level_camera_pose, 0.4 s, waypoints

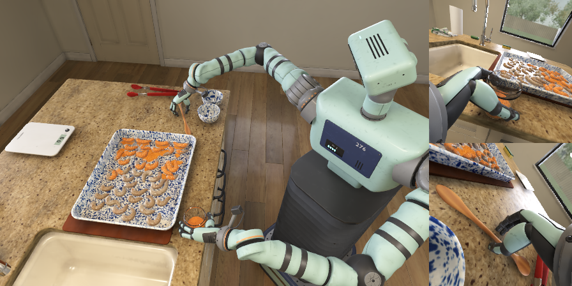R -154 797 955, 1 100 0, -96 1 -28, 29, tips 13 19 104, 18 60 105, 4 60 105. L -64 764 412, -32 50 80, 93 0 37, 74, tips 13 4 104, 18 -84 105, 3 -82 105. Camera 1720, -1 72 69, 100 1 0
R462699489501600500404501472029t500500500i500500500m500500500 L484691353468550580593500537074t500500500i500500500m500500500

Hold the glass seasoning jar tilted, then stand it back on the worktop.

R462700489i500500499 Li500501501
